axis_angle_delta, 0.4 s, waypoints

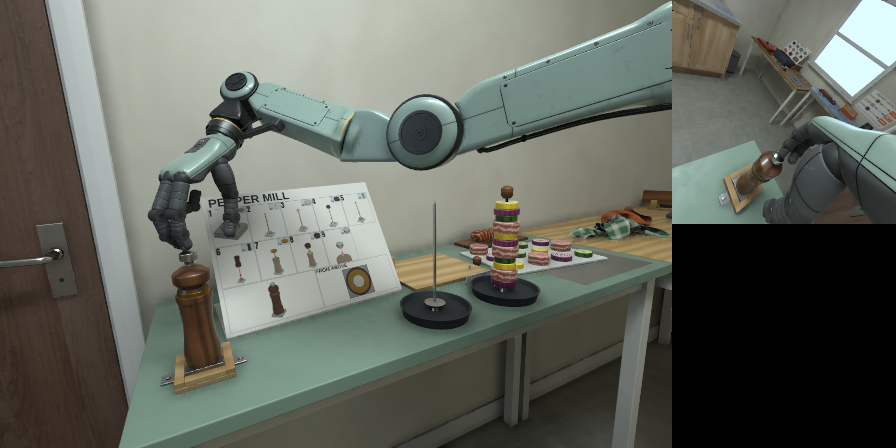R 811 93 223, 0 1 -100, 23 97 1, 66, tips 20 13 148, 31 98 150, 8 99 150, -14 48 79. Base. Camera 404 488 325, 40 -90 -19, -92 -39 -6

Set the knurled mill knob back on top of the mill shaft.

position: 0.1 0.0 0.5; rotation: -0.95 0.31 0.04 0.4; gripper: 6.7; thumb: 0.0 0.0 0.0; index: 0.1 0.1 -0.1; middle: 0.0 0.0 0.0; ring: 0.0 0.0 0.0
